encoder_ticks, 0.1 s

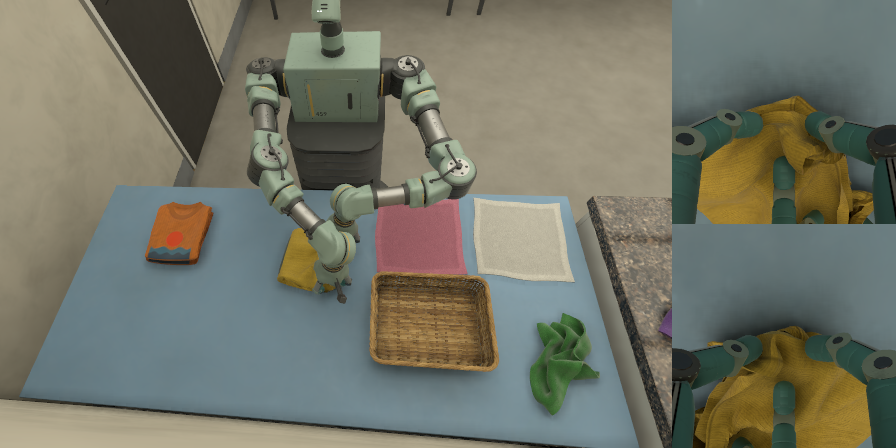R joints 95 -7 -114 46 -106 100 -62, 603 8 836, 0 -17 -99, -14 -98 17, 37, tips 0 -27 146, 23 13 147, -23 13 147. L joints 86 24 -90 103 -121 94 139, 471 25 836, 0 -18 -98, 3 98 -18, 37, tips 0 27 147, 23 -13 147, -23 -13 147. Torso joints 281. Base. Camera 968 128 1835, -49 -10 -87, -8 99 -7
3134,1964,747,2569,846,3189,1338,37,0,-27,146,23,13,147,-23,13,147,3022,2316,1020,3222,671,3115,3635,37,0,27,147,23,-13,147,-23,-13,147,281,0,0,2048

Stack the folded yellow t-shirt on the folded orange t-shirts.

3126,1955,743,2559,843,3187,1339,38,0,-26,146,23,13,147,-23,13,147,3015,2319,1018,3223,666,3109,3635,37,0,26,147,22,-13,147,-23,-13,147,282,0,0,2048
